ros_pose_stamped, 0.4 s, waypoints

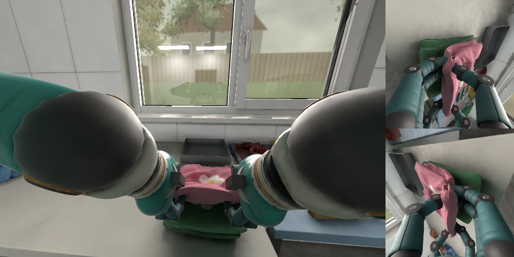R 433 -57 871, 64 14 -76, -77 2 -64, 2, tips 0 -9 143, 12 9 145, -12 10 145. L 437 64 869, 64 -12 -76, 76 -1 65, 2, tips 0 9 143, 12 -11 145, -12 -10 145. Base. Head 5 15. Camera 201 8 1081, 96 9 -26, 9 -100 0
right_pose: {position: {x: 0.4333, y: -0.0567, z: 0.8706}, orientation: {x: -0.674, y: 0.652, z: -0.195, w: 0.288}}
right_gripper: {position: 0.0018}
right_thumb: {thumb_x: 0.0000, thumb_y: -0.0090, thumb_z: 0.1429}
right_index: {index_x: 0.0115, index_y: 0.0095, index_z: 0.1446}
right_middle: {middle_x: -0.0115, middle_y: 0.0104, middle_z: 0.1451}
left_pose: {position: {x: 0.4369, y: 0.0643, z: 0.8689}, orientation: {x: 0.680, y: 0.645, z: 0.204, w: 0.281}}
left_gripper: {position: 0.0022}
left_thumb: {thumb_x: 0.0000, thumb_y: 0.0087, thumb_z: 0.1431}
left_index: {index_x: 0.0115, index_y: -0.0108, index_z: 0.1447}
left_middle: {middle_x: -0.0115, middle_y: -0.0103, middle_z: 0.1449}
base: {forward: 0.0000, left: 0.0000, turn_left: 0.000}
head: {pan: 0.089, tilt: 0.263}

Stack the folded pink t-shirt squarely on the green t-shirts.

right_pose: {position: {x: 0.4297, y: -0.0570, z: 0.8528}, orientation: {x: -0.672, y: 0.647, z: -0.205, w: 0.295}}
right_gripper: {position: 0.0000}
right_thumb: {thumb_x: 0.0000, thumb_y: 0.0107, thumb_z: 0.1318}
right_index: {index_x: 0.0115, index_y: -0.0057, index_z: 0.1377}
right_middle: {middle_x: -0.0115, middle_y: -0.0056, middle_z: 0.1380}
left_pose: {position: {x: 0.4332, y: 0.0641, z: 0.8510}, orientation: {x: 0.676, y: 0.642, z: 0.213, w: 0.293}}
left_gripper: {position: 0.0000}
left_thumb: {thumb_x: 0.0000, thumb_y: -0.0103, thumb_z: 0.1325}
left_index: {index_x: 0.0115, index_y: 0.0054, index_z: 0.1373}
left_middle: {middle_x: -0.0115, middle_y: 0.0051, middle_z: 0.1382}
base: {forward: 0.0000, left: 0.0002, turn_left: 0.000}
head: {pan: 0.089, tilt: 0.265}
